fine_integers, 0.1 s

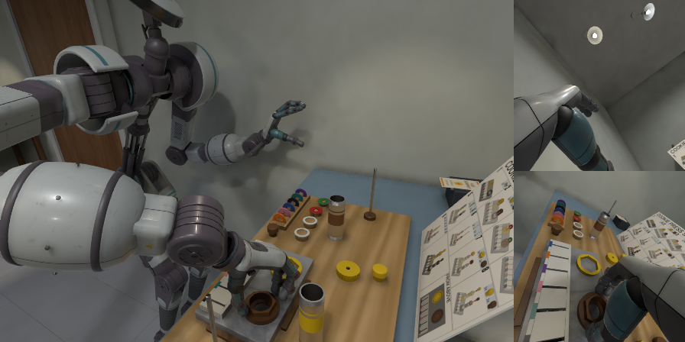R 647 -316 68, 0 -2 -100, 50 87 -1, 65, tips 22 15 153, 33 99 155, 9 103 155. L 477 313 249, 100 -1 -2, -2 9 -100, 119, tips 21 14 152, 30 -130 154, 6 -130 154. Base. Camera 876 -690 543, -47 79 -40, 87 49 -5
64703,-31590,6750,8095,30310,-238,6542,2156,1509,15289,3335,9881,15457,900,10300,15461,47730,31300,24869,-11529,12673,-11428,11900,2138,1357,15192,2994,-12967,15358,577,-13019,15446,0,0,0

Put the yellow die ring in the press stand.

64703,-31590,9550,8227,30275,-239,6947,2152,1364,15285,3334,10243,15457,900,10387,15462,47704,31303,24893,-11526,12669,-11430,11900,2137,1350,15194,2994,-12957,15361,577,-13008,15449,1,-4,-1
